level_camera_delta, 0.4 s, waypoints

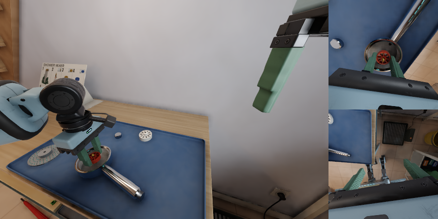R 192 60 132, 0 100 0, 100 0 0, 110. L -230 301 239, -1 100 0, -17 0 -98, 36. Base. Camera 346, 0 48 88, 100 0 0

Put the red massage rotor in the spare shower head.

L500510500500500500494 B500500500
